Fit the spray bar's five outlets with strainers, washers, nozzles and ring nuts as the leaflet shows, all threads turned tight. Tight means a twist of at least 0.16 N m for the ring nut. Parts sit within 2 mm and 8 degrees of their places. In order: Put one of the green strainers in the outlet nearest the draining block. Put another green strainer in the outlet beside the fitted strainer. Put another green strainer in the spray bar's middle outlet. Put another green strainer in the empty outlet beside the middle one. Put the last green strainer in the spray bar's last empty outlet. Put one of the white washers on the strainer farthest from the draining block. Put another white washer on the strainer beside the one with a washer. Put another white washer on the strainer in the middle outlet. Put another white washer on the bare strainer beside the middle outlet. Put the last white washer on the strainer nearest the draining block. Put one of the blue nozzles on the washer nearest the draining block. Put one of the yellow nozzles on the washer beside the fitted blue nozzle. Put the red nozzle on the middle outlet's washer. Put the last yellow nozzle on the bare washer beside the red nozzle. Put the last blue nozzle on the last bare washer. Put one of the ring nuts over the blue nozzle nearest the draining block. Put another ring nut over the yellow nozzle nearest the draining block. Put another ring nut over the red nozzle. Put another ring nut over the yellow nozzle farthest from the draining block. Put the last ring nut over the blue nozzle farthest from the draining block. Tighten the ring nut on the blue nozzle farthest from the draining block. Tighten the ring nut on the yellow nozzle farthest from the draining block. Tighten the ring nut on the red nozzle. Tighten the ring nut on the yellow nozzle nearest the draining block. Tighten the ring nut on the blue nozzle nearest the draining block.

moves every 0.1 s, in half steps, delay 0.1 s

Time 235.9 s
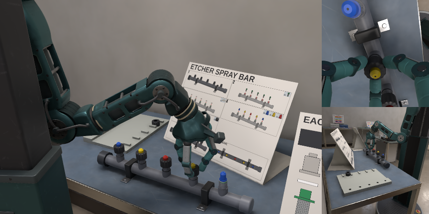C522 R515619430500600500401500486028t500477652i519511652m480512652e435583432

R500488500i501501500m499501500
R498472502503500497500
R497454513502494498500
R492446528498484502500i501500500
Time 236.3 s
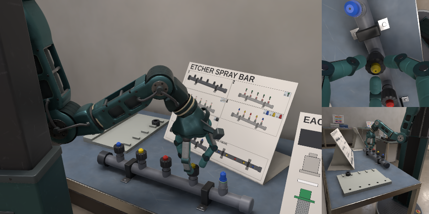C522 R514616431501600501401501487031t500476652i520511652m479512652e435583432

R483456563497464503500t500499500i502501500
R474470596498446502500i502501500
R467484618498432502500t500499500i502501500m499501500
R463492629498424502500t500499500
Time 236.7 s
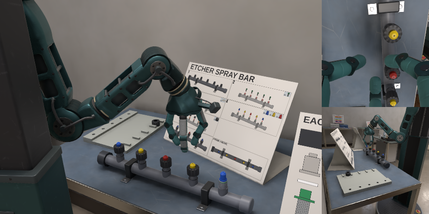C522 R510607446500600499409499458033t500475652i522512652m478512652e437583434

R462500631500420502500
R464504631500420502500
R464506633500422502500
R464508633500422502500
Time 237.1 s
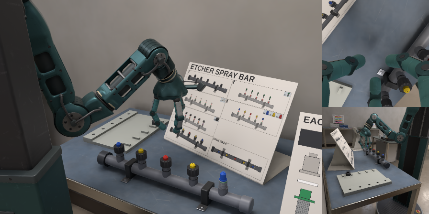C522 R502607474500600497448497415035t500474652i522513653m477513652e439582439

R462512633500422502500
R464514633502422502500
R466518633500420502500
R468522632500416500500
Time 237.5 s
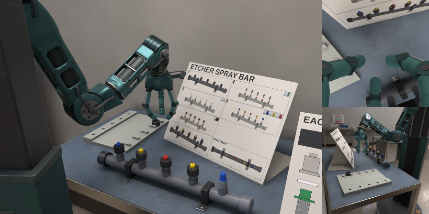C522 R494610502501600496503496400035t500474652i522513653m477513652e445579449

R474530633502410500500
R479536626502406500500
R483538608500410498500
R489540590502420498500
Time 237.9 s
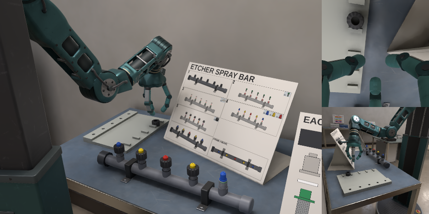C522 R488616529505600496564494424035t500474652i522513653m477513652e453571467

R495538569502436500500
R496532548502452500500
R497524525502470500500
R498518511502486500500
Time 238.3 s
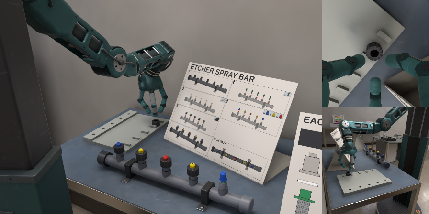C522 R487624541507600498589493456035t500474652i522513653m477513652e459558482

R498510502
hold
hold
R502516500
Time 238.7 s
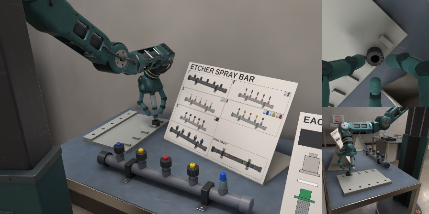C522 R487626543507600500592493461035t500474652i522513653m477513652e460555484

R504530501
R502534502
R500528500
R500520500
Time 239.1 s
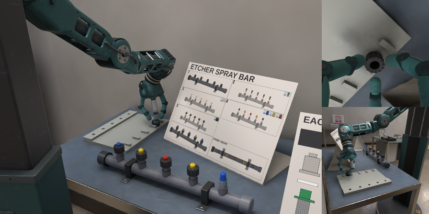C522 R487632543507600499592494461035t500474652i522513653m477513652e462553486

R500512500
hold
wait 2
Rt500502500i497499500m501499500
Rt500505500i496497500m503498500
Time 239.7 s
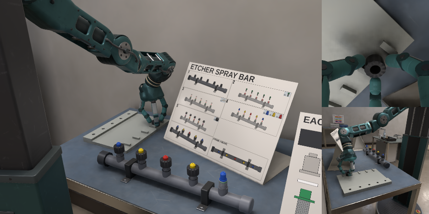C522 R487634543507600500592494461035t500474652i522513653m477513652e463550488

hold
Rt500505500i495497500m503498500
Rt500502499i497498498m502499499
Rt500506497i491495495m508495496
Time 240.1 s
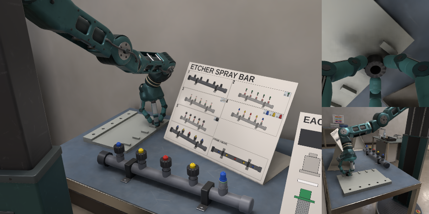C522 R487634543507600500592494461029t500478653i519511653m479512652e463550488

Rt500511495i485491492m514492493
Rt500513494i484491491m515491492
Ri484491492
Rm514492493
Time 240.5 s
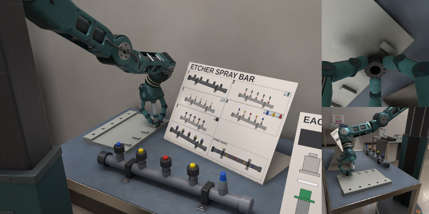C522 R487634543507600500592494461026t500479652i518510652m481511651e463550488

hold
hold
R500488500
R499474496
R500466480500506500500
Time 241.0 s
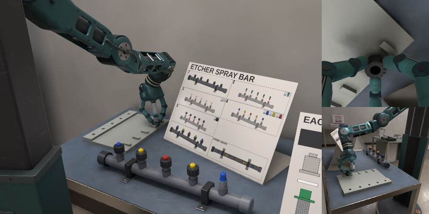C522 R487633543507600500592494461026t500479652i518510652m481511651e462551487

R498462462500514500500
R498460443500520500500
R501458422500526502500
R507458402498532502500
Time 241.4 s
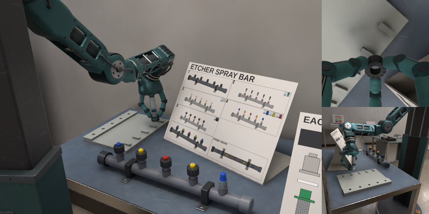C522 R487625536507600499588494453025t500479652i518510652m481511651e457563477

R520462387498538500500
R532470378498542500500
R540476374498544502500
R544480377500544500500
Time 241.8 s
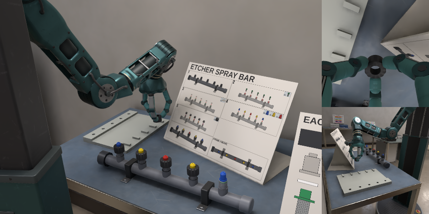C522 R491617513506600498573494432025t500479652i518510652m481511651e452574460

R549484379502544498500
R553486378502546498500
R553486378502546498500
R553486380500546498500
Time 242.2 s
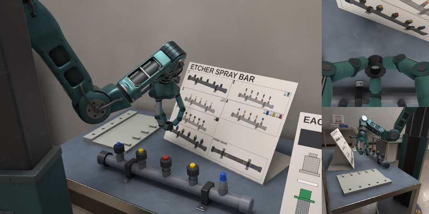C522 R500613490506600498551495414025t500479652i518510652m481511651e450578446

R555488379498548498500
R555488379498548500500
R555488379497546505500
R557490379497544505500
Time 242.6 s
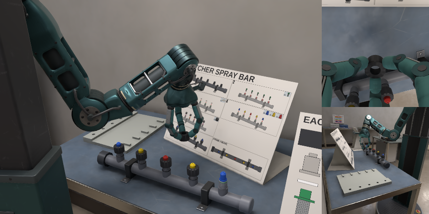C522 R513610461505600497514496401025t500479652i518510652m481511651e452578437

R557490379497544503500
R552490384498540500500
R547492397498534500500
R540496413498528500500
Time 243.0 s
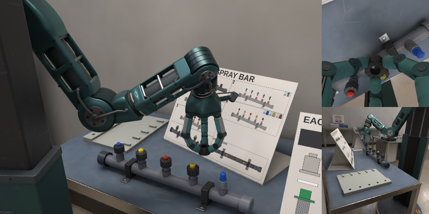C522 R523608438501600495486495401025t500479652i518510652m481511651e461574428

R532498431500522498500
R522502452500514498500
R511506475498508498500
R506508489
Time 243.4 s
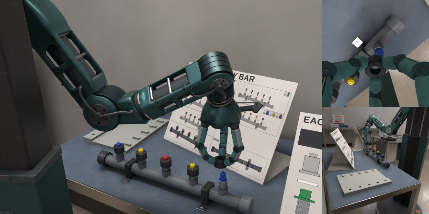C522 R532608420500600495466495406025t500479652i518510652m481511651e466571422

hold
hold
hold
R500512500508500498500
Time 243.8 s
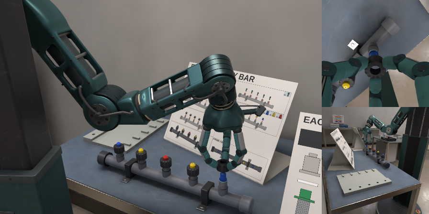C522 R532609419500600494465494407025t500479652i518510652m481511651e466571421

R500526500513500495500
R498532500
R498530500
R498524500
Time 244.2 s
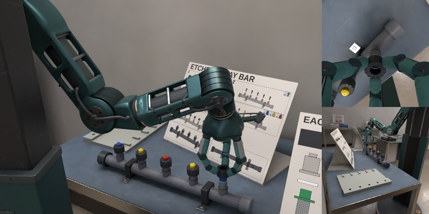C522 R532614419502600500465501406025t500479652i518510652m481511651e464572421

R500518500
R500512500
R500510500
R500508500
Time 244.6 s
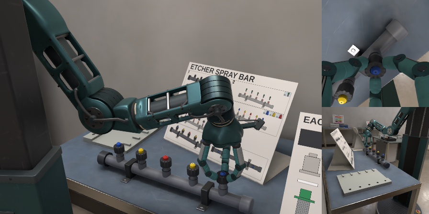C522 R532617419502600500465501406025t500479652i518510652m481511651e463572421

R500506500502506500500i486491493m514491494
R500502500500532500500m513491494
R498502500500560500500m514491494
R498502500500572500500m514491493
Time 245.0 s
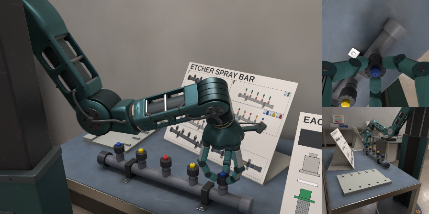C522 R533619419502600500450501413026t500479652i518510652m481511651e462573421

R498502500500574500500m514491493
R498502500500576500500m513491493
R498502500500570500500m513491493
R498502502500544498500m513491493
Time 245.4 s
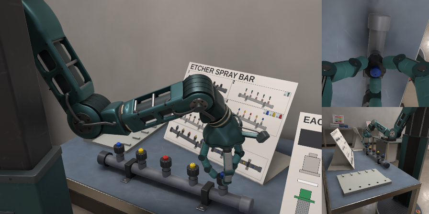C522 R532619419501600499412501452025t500479652i518510652m481511651e455577425

Rm513491493
Rm513491493
Rm513491493
R500502500500502502500t500509496i489493495m510493495
Rt500503499i496498499m503498499
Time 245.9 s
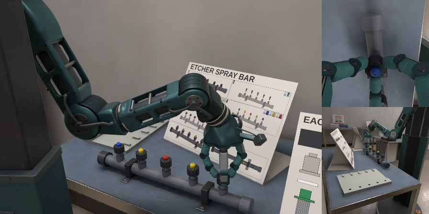C522 R532619419502600499407502463025t500479652i518510652m481511651e453578427

R498502500500504500500t500499500i501500500m499500500
R498502500498504500500t500499500
R498502500498504500500t500498500i501501500m499501500
Ri501501500
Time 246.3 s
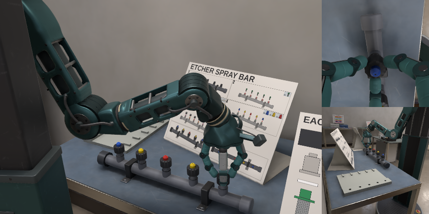C522 R532619419502600499406501466029t500477652i519511652m480512651e453578427

R500500500m499501500
Rm500500499
Rm501500500
R500498500
R500490500e500490500
R500476500e500474500
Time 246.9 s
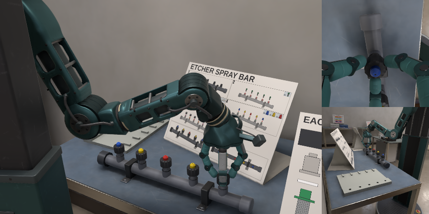C522 R532619419501600498406501467031t500476652i521512652m480512651e452578427

R500462500e500460500
R500450500t500499500i501501500m499501500e502456500
R500448500t500498500i502501500m498501501e504456499
R500452500e502458500
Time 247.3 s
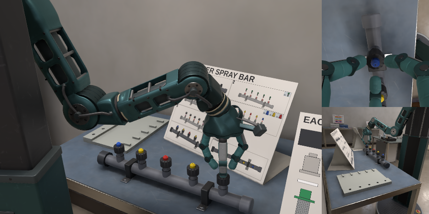C522 R532611419502600498406501467031t500476652i521512652m480512651e453571427

R500458500e500458500
R500458500e500458500
R500460500e500458500
R500466500e498460500
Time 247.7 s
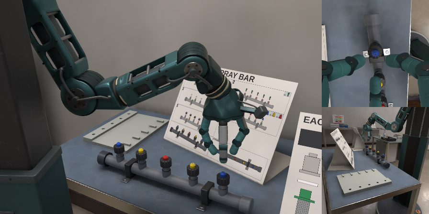C522 R532602419502600498406501467035t500474652i522513652m478513652e453562427

R500480500e498468500
hold
hold
hold
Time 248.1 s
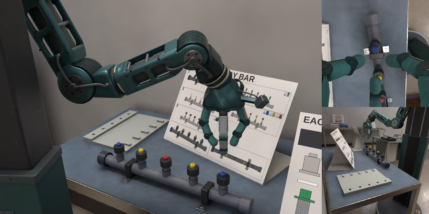C522 R532596419501600498406501467035t500474652i522513652m478513652e452555427

hold
hold
R495494507500492500500
R489490515500480500500
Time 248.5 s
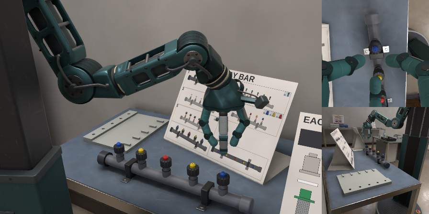C522 R532596419501600498406501466035t500474652i522513652m478513652e452555427

R481492525500464502500
R475494536500450502500
R466494549500434502500
R459496556498420502500
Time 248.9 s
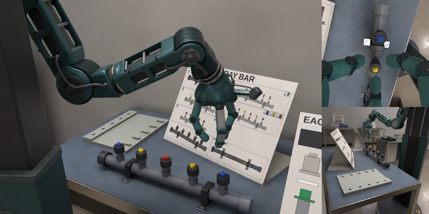C522 R528595425501600498420500439035t500474652i522513652m478513652e451556427

R457498563498408502500
R453498566498404502500
R453498566495404497500
R453498564493404489500
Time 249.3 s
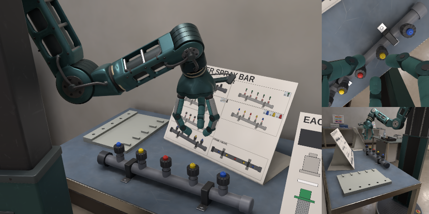C522 R518594438503600497476498403035t500474652i522513652m478513652e450556430

R454500559492410471500
R453502556492418455500
R452502554487418450500
R453502556481416451500
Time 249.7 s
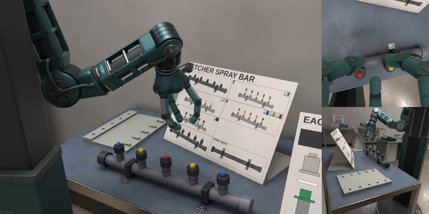C522 R509594451530595499539487409035t500474652i522513652m478513652e439560433

R453502557476414458500
R454502559471414463500
R456504561470412466500
R456504561470410468500
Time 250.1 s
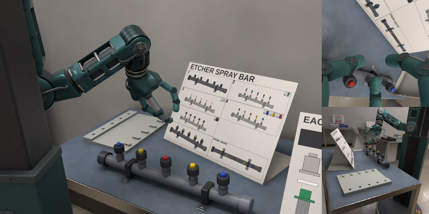C522 R499594464556582510576454453035t500474652i522513652m478513652e422561433

R454502559471410472500
R452502560472410474500
R454502561472408475500
R457502563471408478500
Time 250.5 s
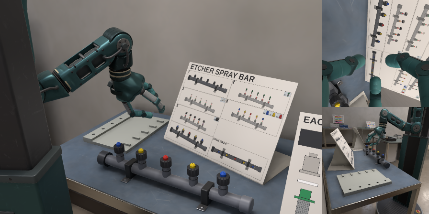C522 R489595477559574533573434519035t500474652i522513652m478513652e415561430

R457502563471408478500
R457502563471408480500
R456502561471408482500
R457500563469406482500
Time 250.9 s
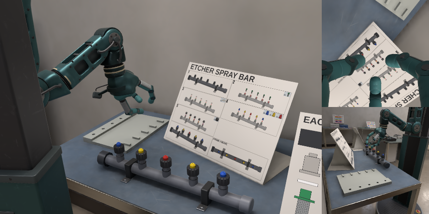C522 R481595489544575550536434566035t500474652i522513652m478513652e417561429

R459500562467406483500
R459502562466408485500
R459502564465408489500
R459500564463408492500
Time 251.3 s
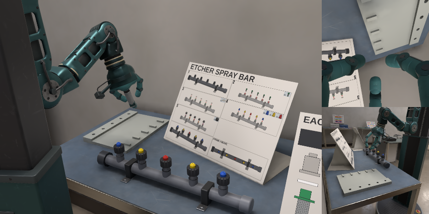C522 R471595503517583552474453584035t500474652i522513652m478513652e423561435

R461500562460410495500
R461502562459410499500
R459502564458410505500
R459502562461412509500
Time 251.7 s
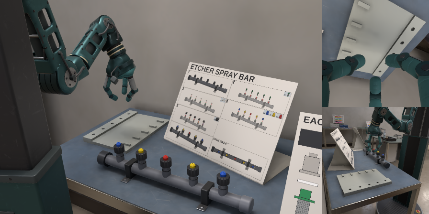C522 R460596518490597524417478552035t500474652i522513652m478513652e429559452

R457502565477408505500
R455502565493404504500
R451502566501400504500
R450504569503400503500
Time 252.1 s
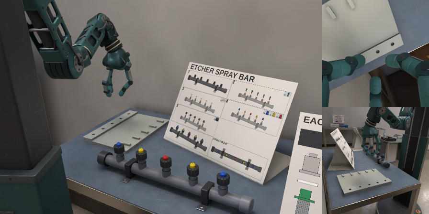C522 R450597531480598496403480489035t500474652i522513652m478513652e430554468

R450506570503402503500
R450506570501402504500
R455506565501410504500
R460506558501422504500
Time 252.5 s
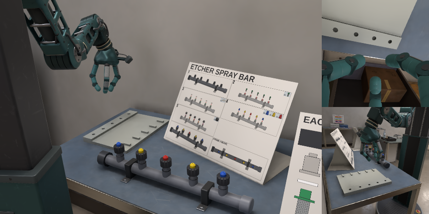C522 R439598545486597482436477427035t500474652i522513652m478513652e428549477

R467506546501438504500
R473506535501454504500
R484510518502472502500
R493512508502486502500
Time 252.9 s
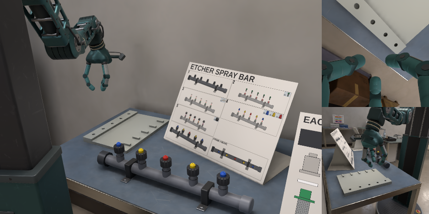C522 R433600554493597476472475407035t500474652i522513652m478513652e426543486

R498508502
R500502502
hold
hold
B497500500
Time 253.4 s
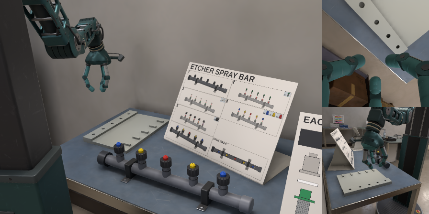C522 R433601555493597477475476406035t500474652i522513652m478513652e426543486

B489500502
B477500504
B465500508
B454499511
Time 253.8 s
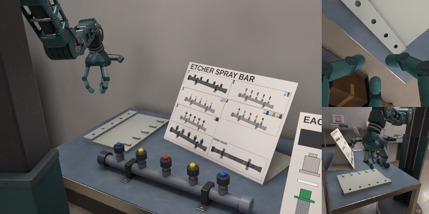C522 R432602552493597477475476406035t500474652i522513652m478513652e426543482

B445499513
B439499511
B436499510
B435499511
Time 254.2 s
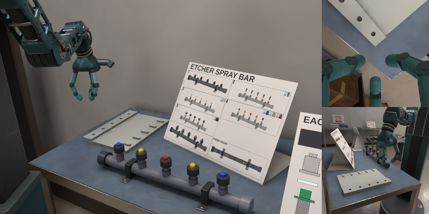C522 R425601528494597477478476405035t500474652i522513652m478513652e421543459

B436499511
B440499510
B447499508
B456499506
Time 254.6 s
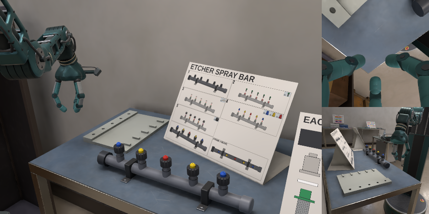C522 R418601501495597477481476405035t500474652i522513652m478513652e416543432

B466500504
B478500502
B490500500
B498500495
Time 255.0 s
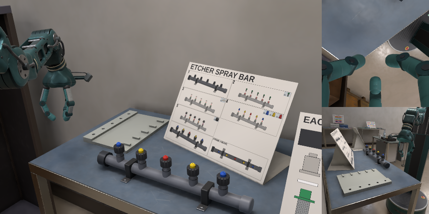C522 R414601486495597477482477404035t500474652i522513652m478513652e414543417

B501500486
B501500476
B500500466
R503498495 B500500457
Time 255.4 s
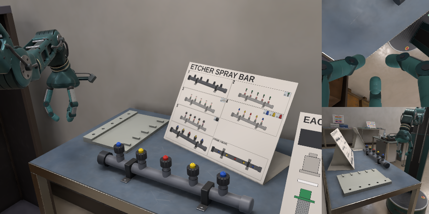C522 R418601486495597477480476405035t500474652i522513652m478513652e416543417

B500500449
R504500499 B500500442
B500500435
B500500429
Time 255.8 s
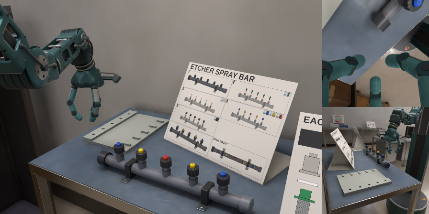C522 R440601483491597478466476409035t500474652i522513652m478513652e427543415

B500500425
B500500422
B500500420
B500500418
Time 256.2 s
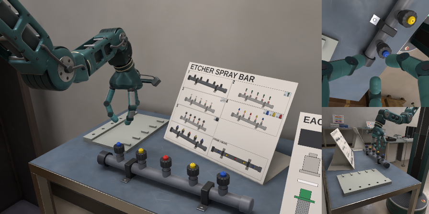C522 R470601473486597480447476419035t500474652i522513652m478513652e442543410

R500500500 B500500418
B500500420
B500500423
B500500426
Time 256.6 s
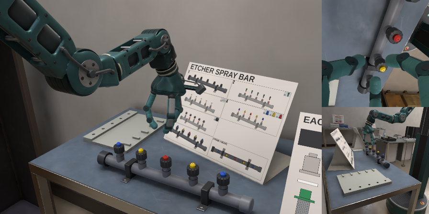C522 R500601455482597484429476434035t500474652i522513652m478513652e457543401

B500500431
B501500438
B501500446
R498500502 B500500453
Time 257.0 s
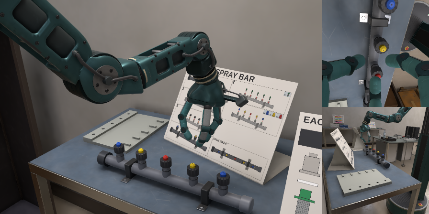C522 R521601434479597489416476451035t500474652i522513652m478513652e468543390

B500500461
B500500471
B500500481
R498500502 B500500491
